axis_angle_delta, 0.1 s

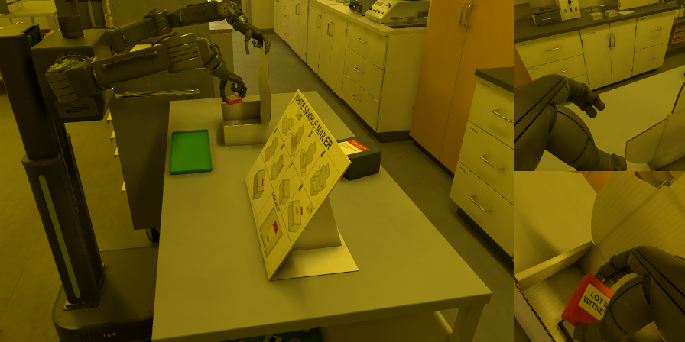R 529 83 117, 0 0 -100, 96 28 0, 49, tips 12 7 105, 20 69 105, 5 69 105, -9 36 47, -18 35 43. L 645 234 241, -3 -57 -82, -100 6 0, 55, tips 12 -5 105, 20 -73 105, 5 -73 105, -8 -34 55, -18 -33 50. Base. Camera 404 -1365 621, 12 86 -49, 99 -15 -2

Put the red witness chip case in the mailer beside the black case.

right position: 2.4 1.5 -0.1; rotation: -0.04 -0.02 -1.00 12.0; gripper: 3.5; thumb: 0.1 2.1 -0.3; index: -0.1 -1.1 -0.1; middle: 0.0 -1.1 -0.2; ring: 0.0 0.0 0.0; little: 0.0 0.0 0.0
left position: 0.0 0.0 0.0; gripper: 5.6; thumb: 0.0 0.0 0.0; index: 0.0 0.0 0.0; middle: 0.0 0.0 0.0; ring: 0.0 0.0 -0.1; little: 0.0 0.0 0.0
base: 0.0 0.0 0.0
